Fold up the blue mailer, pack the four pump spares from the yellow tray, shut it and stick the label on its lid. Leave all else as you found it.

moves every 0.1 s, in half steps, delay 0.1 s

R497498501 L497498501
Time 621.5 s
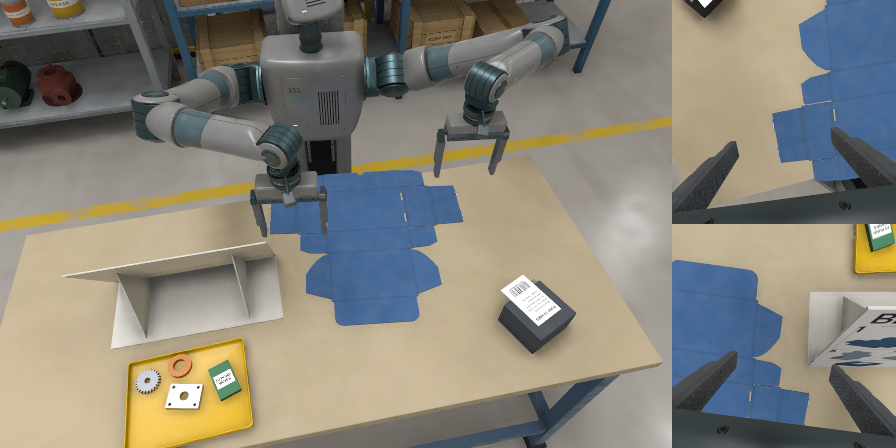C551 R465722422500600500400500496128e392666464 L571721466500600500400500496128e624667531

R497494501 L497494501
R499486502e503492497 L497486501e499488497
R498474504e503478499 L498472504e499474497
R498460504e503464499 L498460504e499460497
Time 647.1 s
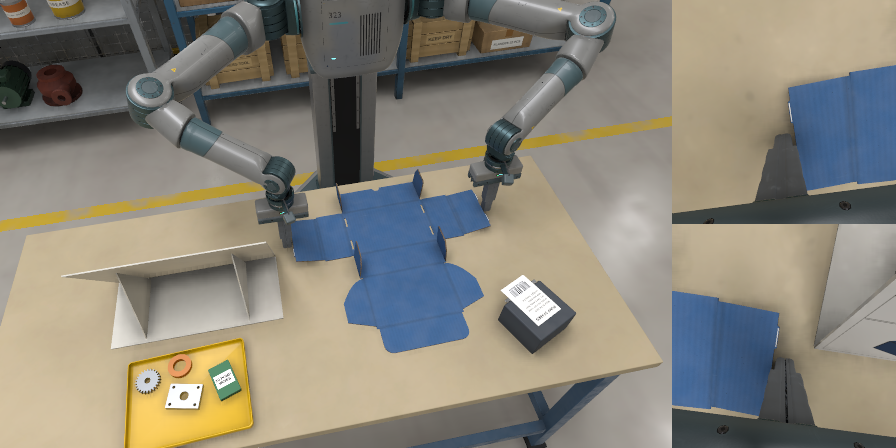C551 R454768447497600499402497480000e384668480 L597767476504600501402504481000e648659528

R510496504 L491498499
R516484505 L487484499
R520470506 L485466498
R525450506500502496500 L478444498500500504500
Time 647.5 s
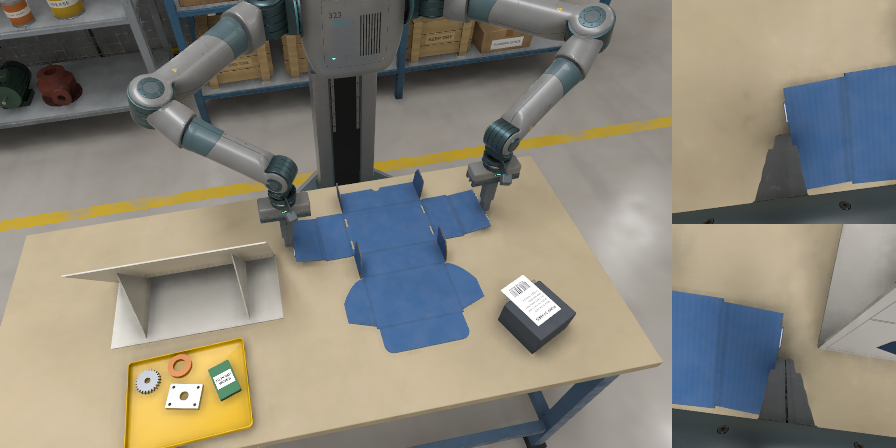C551 R456765447496600499402496480000e385667479 L595765475504600501402504480000e647658527

R532436509503500488500 L465434495497500512500
R555438514505500473500 L443438490495500527500e509484515
R576452518509500460500 L421454486491500540500e517502522
R585482519508500453500 L414484486490500546500e516528520
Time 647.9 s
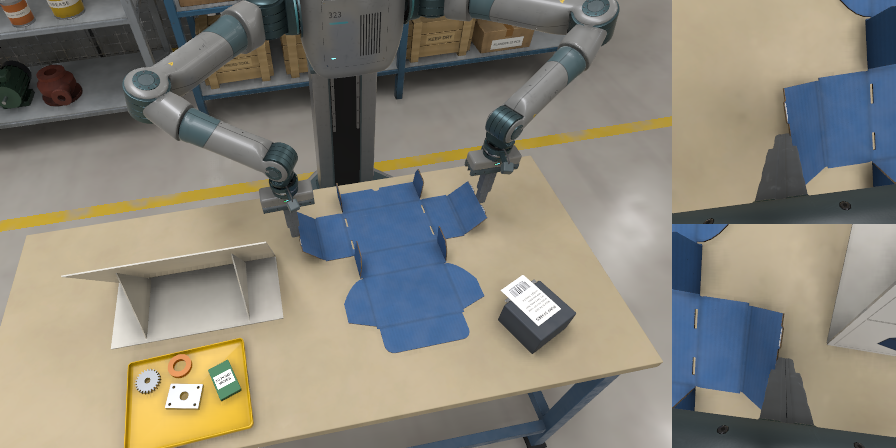C551 R464755449510600502402510480000e383664481 L587754474491600498402491481000e649655530

R577514516509500456500 L423518487490500546500e514546516
R548538509506500468500 L452540491494500532500
R520550506502500485500 L479550496496500514500
R494552501497500508500 L505552503501500491500
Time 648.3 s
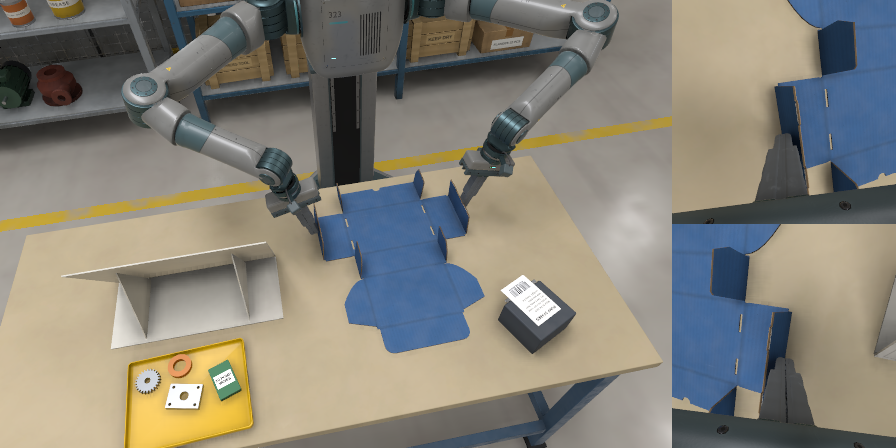C551 R474758451529596506406529481000e381669482 L577758472472596495406471481000e651660532

R479550499493500529500 L519550507505500473500
R484540499493500538500 L516542505507500462500
R496530500493500538500 L506530502507500462500
R506514502494500525500e560490465 L494514498504500474500
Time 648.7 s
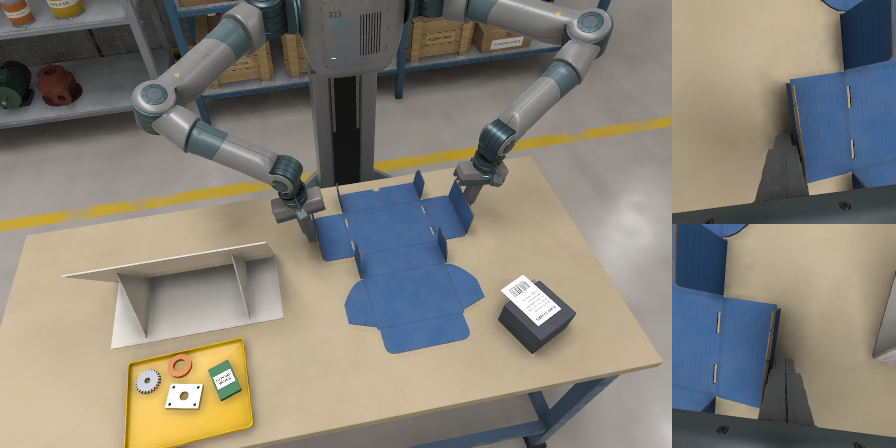C551 R472767451514599503403514480000e386672479 L579767472487599498403487481000e647663526

R511500505 L487500499
R516488505499500502500 L484488499
R514474504501500498500 L484476499498500503500
R514458504500500496500 L484458499498500506500
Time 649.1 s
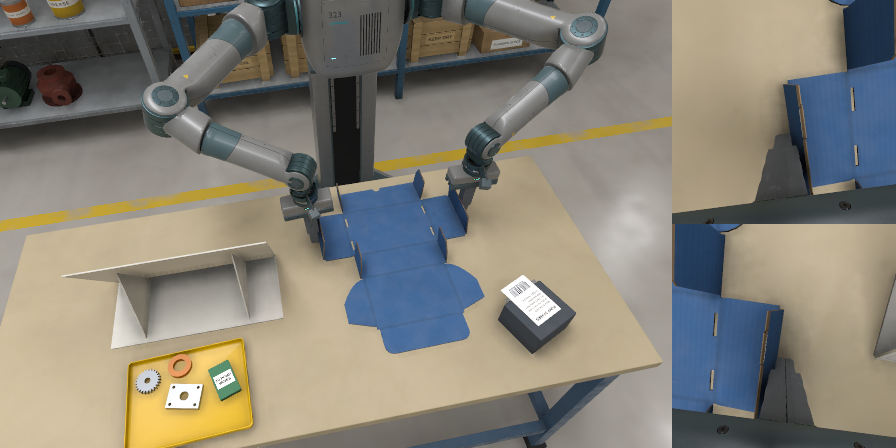C551 R473766451506600501402506480000e393669475 L578767472495600499402495480000e641661519

R522448507 L478446498
R539440510 L459440493e484468485
R558440513 L441442489
R581454518500500500500 L418454484498500499500
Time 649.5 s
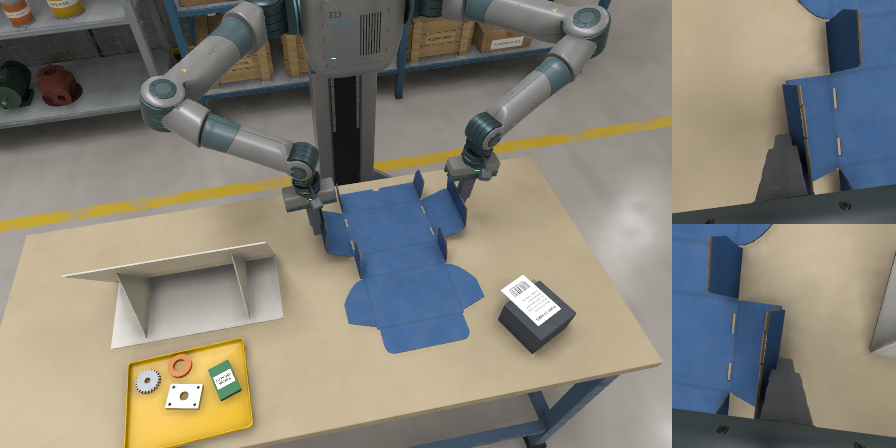C551 R477758452506600501402506480000e394666474 L575758471494600499402494480000e641657520

R596474521499500502500 L403472481499500497500
R593500518498500503500e592496464 L405500482500500496500
R572506513498502503500 L427506484
R537504509 L462504497
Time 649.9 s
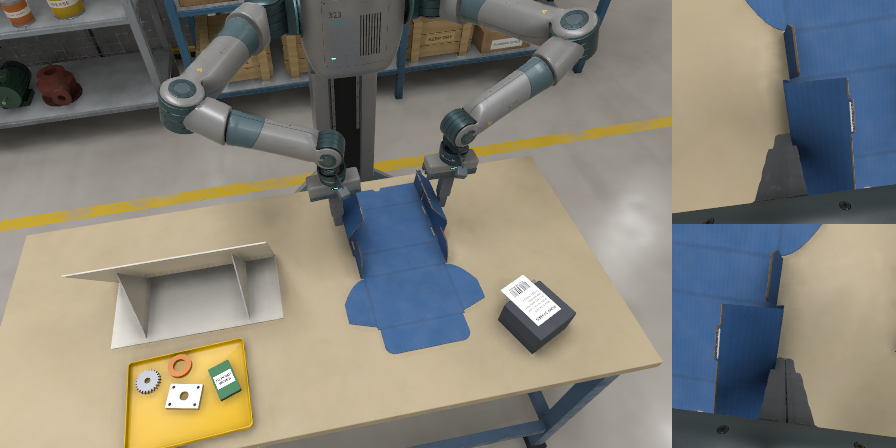C551 R493754454504600501402504480000e410663467 L558754468497600500402497481000e628653508

R500500504499500497500 L500500504498500503500
R460500496502500494500 L539500513498500506500e539502532
R434502489502500489500 L566504516498500511500e565506555
R417508485503500488500 L581508518497500512500
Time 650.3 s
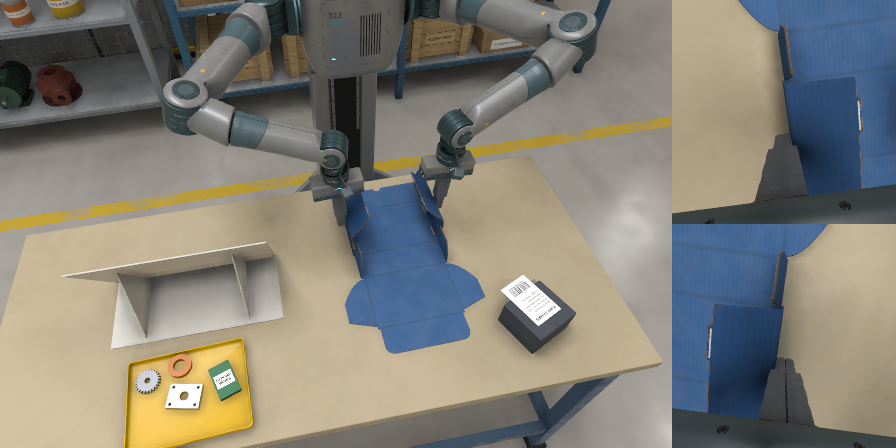C551 R491754454506600501402506481000e408663468 L560754469495600499402495481000e629654509

R413506485501500487500 L585506519497500512500
R420478487 L578478519498500506500
R434440489500500500500 L566440516500500500500
R453402492498500506500e472442518 L546402510502500494500e523446538
